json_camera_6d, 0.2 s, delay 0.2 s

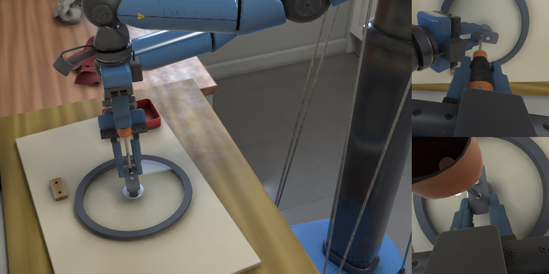R -159 69 1103, 15 99 6, -97 16 -18, 26. L -158 -40 996, 2 79 62, 22 60 -77, 29. Base. Camera 801, -1 -78 -62
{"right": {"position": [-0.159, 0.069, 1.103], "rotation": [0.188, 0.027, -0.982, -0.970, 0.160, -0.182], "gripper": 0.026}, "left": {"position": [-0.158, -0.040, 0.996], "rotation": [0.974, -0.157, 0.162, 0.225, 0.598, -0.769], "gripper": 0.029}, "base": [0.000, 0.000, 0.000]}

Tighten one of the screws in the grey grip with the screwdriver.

{"right": {"position": [-0.159, 0.070, 1.103], "rotation": [0.188, 0.029, -0.982, -0.970, 0.159, -0.181], "gripper": 0.000}, "left": {"position": [-0.159, -0.043, 0.993], "rotation": [0.706, -0.456, 0.542, 0.708, 0.432, -0.559], "gripper": 0.019}, "base": [0.000, 0.000, 0.000]}
